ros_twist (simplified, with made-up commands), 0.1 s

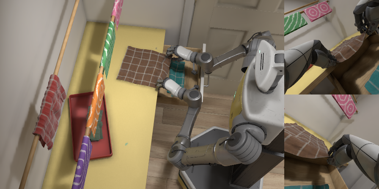R 493 -377 783, 59 -14 -79, 77 -19 61, 12, tips 16 37 134, 25 65 135, 7 64 135, -11 64 132. L 496 -184 770, 58 -20 -79, -74 25 -62, 0, tips 18 -46 135, 27 -56 136, 6 -59 134, -12 -50 131. Base. Camera 344 764 2441, 13 -46 -88, -96 -27 0

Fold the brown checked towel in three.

right_twist: {linear: {x: 0.019, y: -0.004, z: -0.018}, angular: {x: 0.00, y: 0.00, z: 0.00}}
right_gripper: {position: 0.005}
right_thumb: {thumb_x: 0.003, thumb_y: 0.021, thumb_z: 0.001}
right_index: {index_x: 0.000, index_y: -0.017, index_z: 0.001}
right_middle: {middle_x: 0.000, middle_y: -0.025, middle_z: 0.001}
right_ring: {ring_x: 0.000, ring_y: -0.032, ring_z: 0.001}
left_twist: {linear: {x: 0.000, y: 0.000, z: 0.000}, angular: {x: 0.00, y: 0.00, z: 0.00}}
left_gripper: {position: 0.000}
left_thumb: {thumb_x: 0.000, thumb_y: 0.000, thumb_z: 0.000}
left_index: {index_x: 0.000, index_y: 0.000, index_z: 0.000}
left_middle: {middle_x: 0.000, middle_y: 0.000, middle_z: 0.000}
left_ring: {ring_x: 0.000, ring_y: 0.000, ring_z: 0.000}
cmd_vel: {linear: {x: 0.000, y: 0.000}, angular: {z: 0.00}}
